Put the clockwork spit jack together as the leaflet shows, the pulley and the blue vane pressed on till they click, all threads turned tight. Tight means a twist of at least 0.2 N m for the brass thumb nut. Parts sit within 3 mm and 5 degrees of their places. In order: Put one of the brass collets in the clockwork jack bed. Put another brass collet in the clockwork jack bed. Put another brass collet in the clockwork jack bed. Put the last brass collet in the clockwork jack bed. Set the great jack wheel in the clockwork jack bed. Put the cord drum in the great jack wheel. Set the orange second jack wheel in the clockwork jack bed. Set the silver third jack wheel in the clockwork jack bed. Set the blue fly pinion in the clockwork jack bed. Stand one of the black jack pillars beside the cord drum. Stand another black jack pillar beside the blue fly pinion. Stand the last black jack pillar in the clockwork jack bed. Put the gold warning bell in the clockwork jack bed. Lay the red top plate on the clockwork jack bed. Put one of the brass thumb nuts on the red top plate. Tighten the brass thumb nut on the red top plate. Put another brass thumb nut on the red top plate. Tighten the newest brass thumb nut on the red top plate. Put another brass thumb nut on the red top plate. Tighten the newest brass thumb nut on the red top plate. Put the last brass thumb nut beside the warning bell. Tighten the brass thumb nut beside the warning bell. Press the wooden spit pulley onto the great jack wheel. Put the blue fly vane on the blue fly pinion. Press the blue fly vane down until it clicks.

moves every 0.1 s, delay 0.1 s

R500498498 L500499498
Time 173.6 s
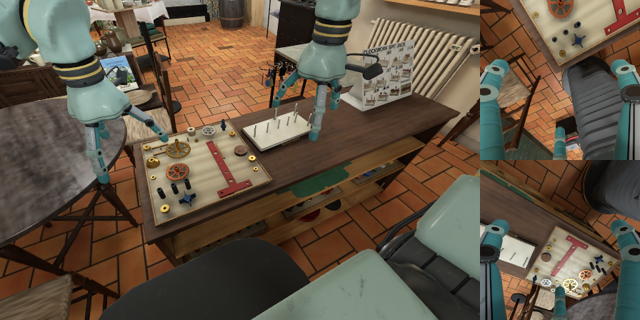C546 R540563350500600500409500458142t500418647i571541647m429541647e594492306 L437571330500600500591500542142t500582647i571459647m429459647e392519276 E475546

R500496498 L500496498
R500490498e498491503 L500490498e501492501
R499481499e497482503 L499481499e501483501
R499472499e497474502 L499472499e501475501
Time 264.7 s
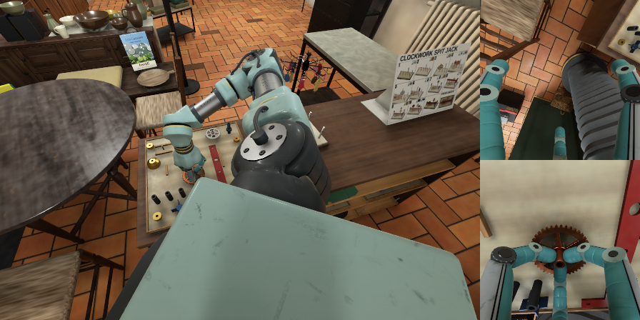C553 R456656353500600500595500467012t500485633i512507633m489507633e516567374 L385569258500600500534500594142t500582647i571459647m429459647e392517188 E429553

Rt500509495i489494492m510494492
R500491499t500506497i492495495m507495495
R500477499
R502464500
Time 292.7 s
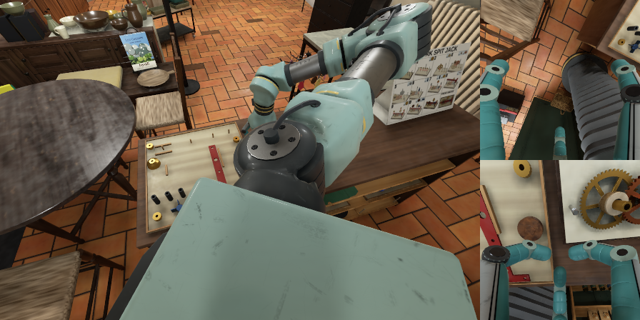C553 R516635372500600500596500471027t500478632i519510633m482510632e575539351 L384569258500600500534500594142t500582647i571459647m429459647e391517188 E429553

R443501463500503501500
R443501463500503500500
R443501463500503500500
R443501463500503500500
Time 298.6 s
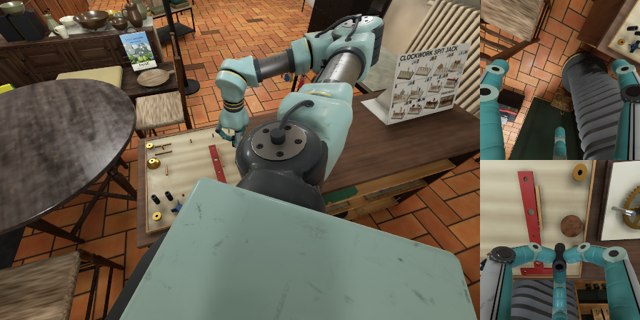C553 R498627370500600499597500477012t500485632i512506632m488506632e562546361 L385569258500600500534500594142t500582647i571459647m429459647e391517188 E429553

R549491538501495500500e526491479
R545493534501496500500e521492482
R538496528500497500500e513493488
R528504520500497499500e507499494
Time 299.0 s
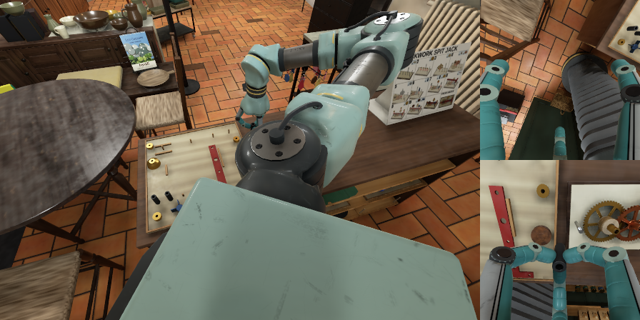C553 R514625383499600500598501482012t500485632i512506632m488506632e573542353 L384569258500600500534500594142t500582647i571459647m429459647e391517188 E429553

R519513513
R510515507501498500500
R505511503501499500500
hold
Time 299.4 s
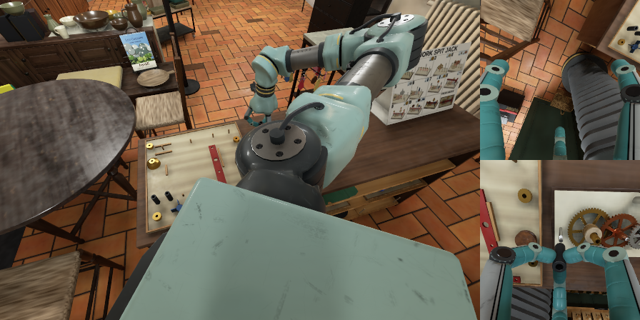C553 R520629387500600500599500484012t500485632i512506632m488506632e575543351 L384569258500600500534500594142t500582647i571459647m429459647e391517188 E429553

hold
hold
R500504498
R500510498
R500513499
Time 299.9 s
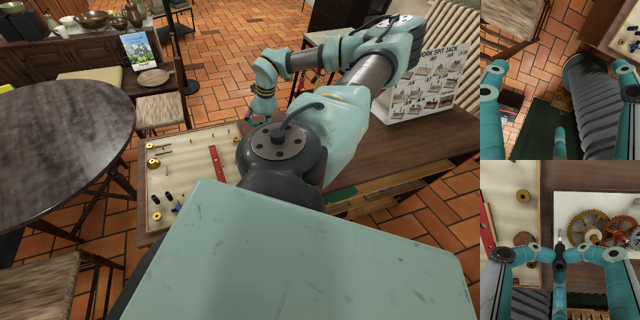C553 R521631388500600500599500485012t500485632i512506632m488506632e575543352 L384569258500600500534500594142t500582647i571459647m429459647e391517188 E429553

R501514499
R501519499
R500525498
R500530498
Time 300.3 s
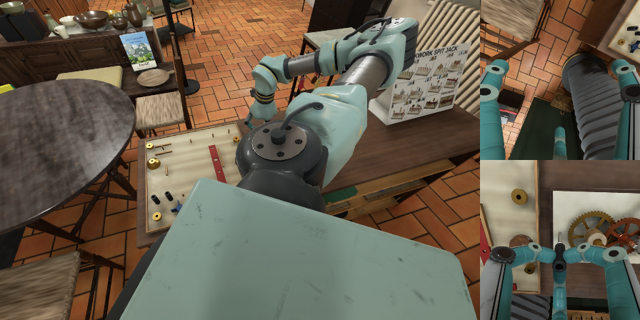C553 R521636388500600500599500484012t500485632i512506632m488506632e573545353 L384569258500600500534500594142t500582647i571459647m429459647e391517188 E429553

R501531499e489514510
R500527499t500505497i494495495
R500520499i493495495m506498497
R500511499t500506496i492494494m507497496
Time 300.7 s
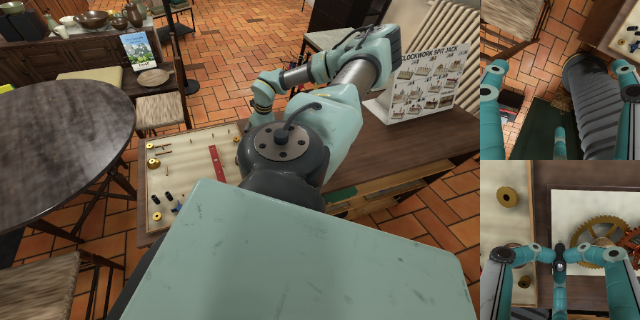C553 R521647388500600500599500484012t500485632i512506632m488506632e570549356 L384569258500600500534500594142t500582647i571459647m429459647e391517187 E429553

Rt500504497i494495495m506497497
hold
hold
Rt500503498i495496496m504498497
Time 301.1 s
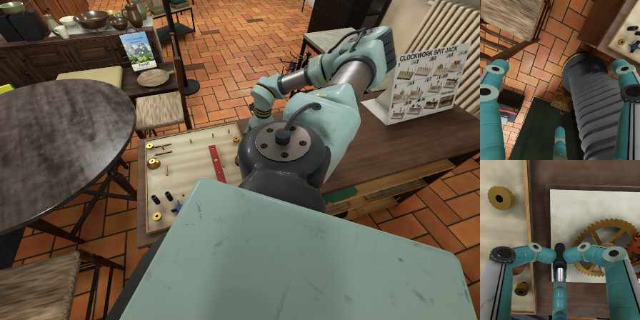C553 R520651388500600500599500484011t500486631i512506632m488507632e569550357 L384569258500600500534500594142t500582647i571459647m429459647e391517187 E429553

Rt500501499i498499499m501499499
Rt500499500i501500500m499500500
Rt500498500i502501500m498501500
Rt500497500i503501500m497502500
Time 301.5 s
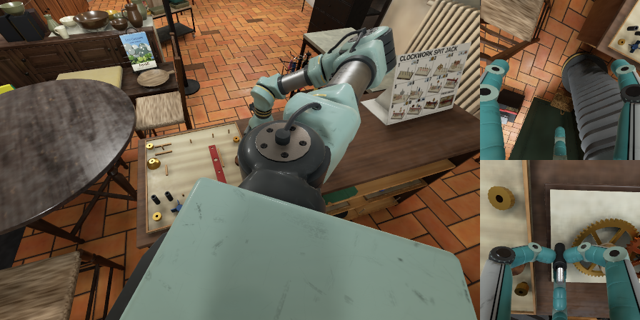C553 R520651388500600500599500485013t500485632i513507632m487507632e569550357 L384569258500600500534500594142t500582647i571459647m429459647e391517188 E429553

Rt500496500i503502500m497502500
Rt500496500i504503500m496503500
R501499498
Rt500498501
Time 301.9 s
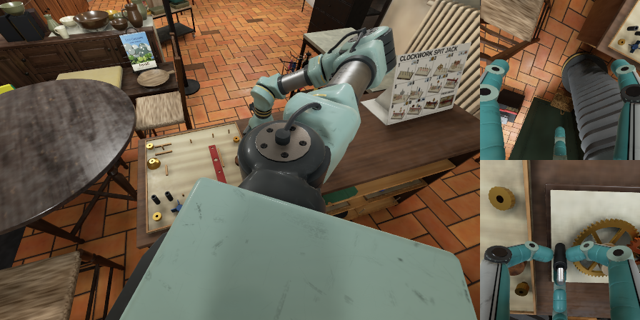C553 R520651388500600500599500485021t500481632i516509632m484509632e569550357 L384569258500600500534500594142t500582647i571459647m429459647e391517188 E429553

Rm499501501
R501496499
R501484499
R501470499
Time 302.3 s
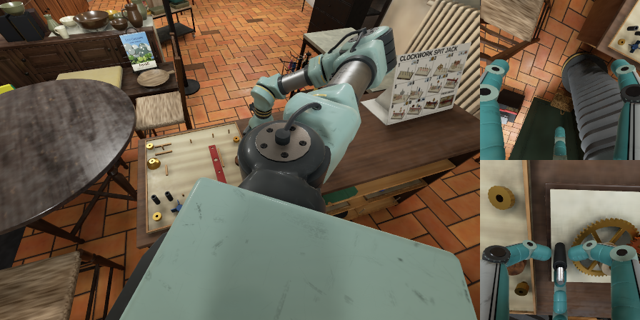C553 R520650387500600500599500485026t500478633i518510632m482511633e569550357 L385569258500600500534500594142t500582647i571459647m429459647e391517187 E429553

R500460498
R498457497e510489491
R492462492500501500500
R484471487500502500500
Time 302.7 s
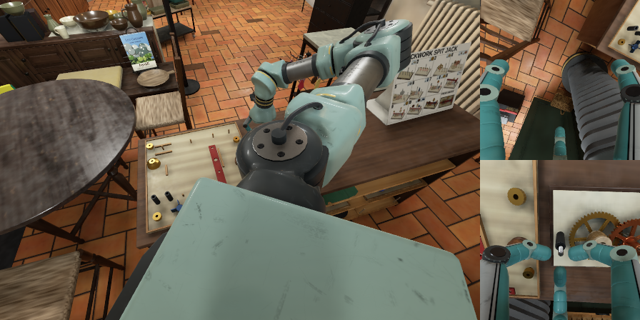C553 R520637387500600501599500484026t500478633i518510632m482511633e572545354 L384569258500600500534500594142t500582647i571459647m429459647e391517188 E429553

R474483479499503500500
R465493474499503500500
R457499468500503500500
R452502464500503500500e472513522
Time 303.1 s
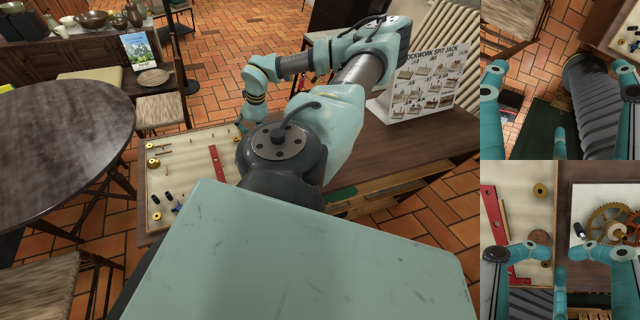C553 R510632380500600500598500481026t500478633i518510632m482511633e571544355 L384569258500600500534500594142t500582647i571459647m429459647e391517188 E429553

R449502460500504500500e465514525
R447502460500504500500
R447502460500504500500
R448503460500504500500
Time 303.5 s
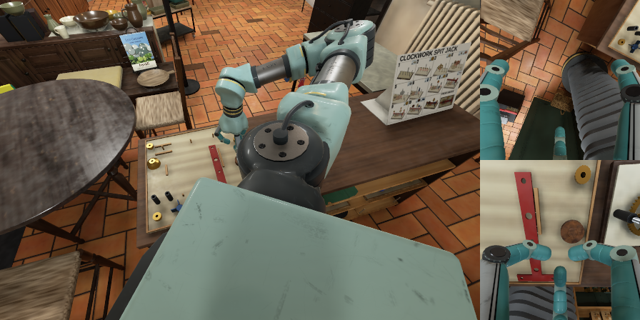C553 R492633368500600500597500477026t500478633i518510632m482511633e560548363 L385569258500600500534500594142t500582647i571459647m429459647e391517188 E429553

R448503459500504501500
R448503459500503501500
R447503459500503501500
R447503460500504500500
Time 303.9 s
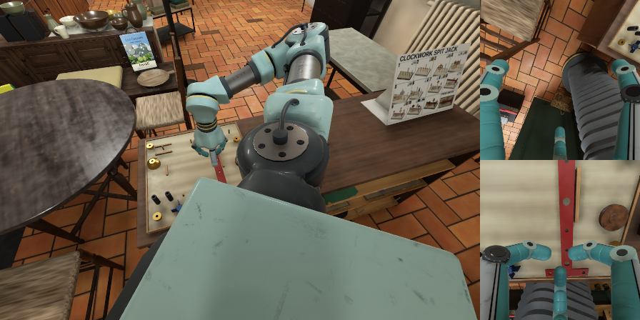C553 R474635354500600500596500473026t500478633i518510632m482511633e541552372 L385569258500600500534500594142t500582647i571459647m429459647e391517188 E429553

R447502459499504500500
R448502460500504500500
R449502460500504500500e426510499
R451503462500504500500
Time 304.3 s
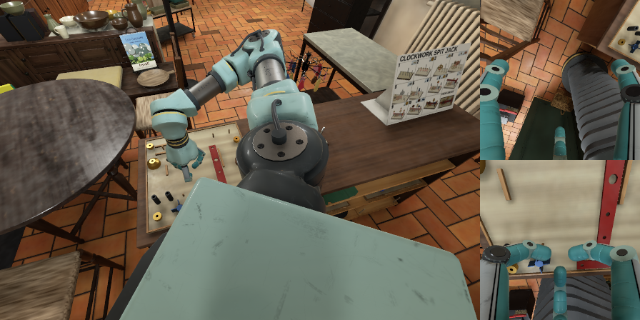C553 R456637341500600500595500468026t500478633i518510632m482511633e516557376 L385569258500600500534500594142t500582647i571459647m429459647e392517188 E429553

R457504467500503501500
R466507473
R477513481500502501500
R487518488
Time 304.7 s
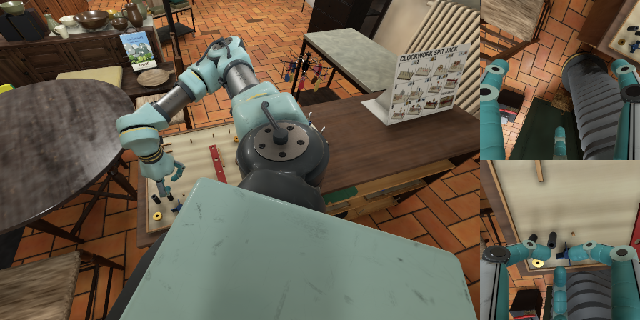C553 R441639330500600500594500465026t500478633i518510632m482511633e495560374 L385569258500600500534500594142t500582647i571459647m429459647e392517188 E429553

R494515494
hold
hold
hold
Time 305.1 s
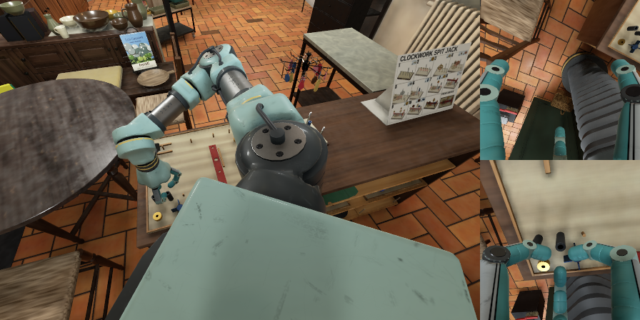C553 R438644328500600500593500464026t500478633i518510632m482511633e490564372 L385569258500600500534500594142t500582647i571459647m429459647e392517188 E429553

hold
R501506499
R501514499
R501520499
R501521499
R501519500500501500500
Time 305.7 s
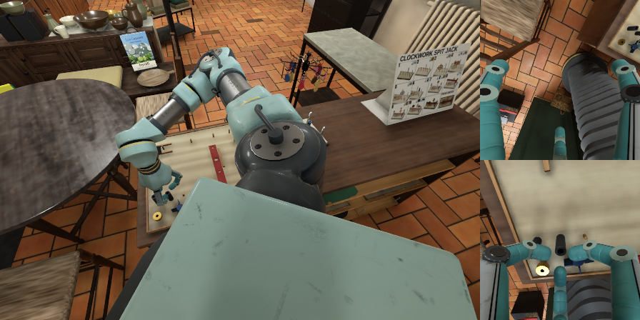C553 R438648328500600500593500464026t500478633i518510632m482511633e489566371 L385569258500600500534500594142t500582647i571459647m429459647e392517188 E429553

R501516499
R501510499
hold
hold
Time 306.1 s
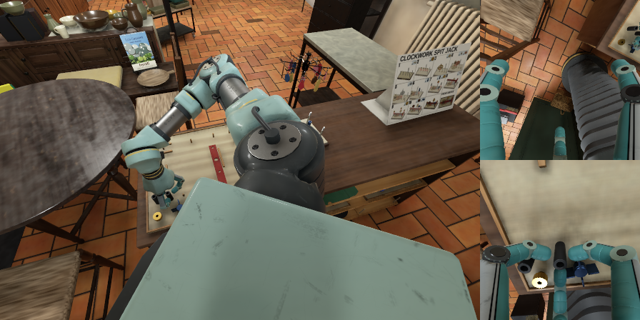C553 R438654328500600500593500463026t500478633i518510632m482511633e489570371 L385569258500600500534500594142t500582647i571459647m429459647e392517188 E429553

hold
Rt500505500i497498500m504497500
Rt500506500i496498500
Rm505497500
Rt500504500i496498500m505497500
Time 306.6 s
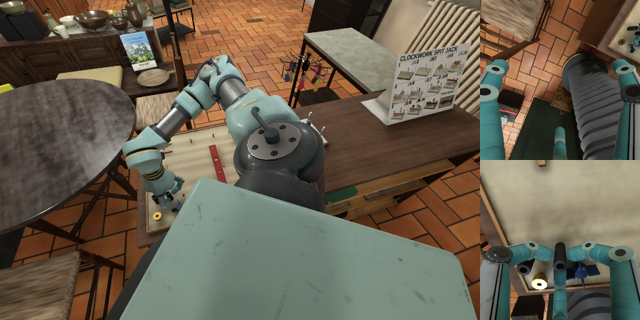C553 R438654328500600500593500463020t500482633i516509632m484509633e489570371 L385569258500600500534500594142t500582647i571459647m429459647e392517188 E429553

Rt500504500i496498500m505497500
Rt500504500i496498500m505497499
R501499499t500500499i498499499m503499498
Rt500503497i495497496m506497495
